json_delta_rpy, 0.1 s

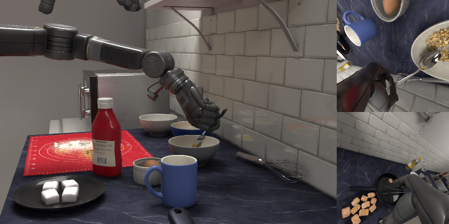R 556 12 1288, 0 0 -100, 100 0 0, 96, tips 15 -12 123, 21 106 124, 4 106 125, -13 107 122, -28 104 102. L 602 567 1047, 78 52 -34, -20 73 66, 0, tips 18 -39 105, 19 -51 107, 6 -45 63, -10 -43 56, -22 -42 51. Camera 801 -385 1234, -34 93 -17, 94 34 0

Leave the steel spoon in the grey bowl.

{"left": {"position": {"x": -0.2, "y": 0.8, "z": -8.2}, "rotation": {"roll": -0.3, "pitch": 0.7, "yaw": -0.2}}}
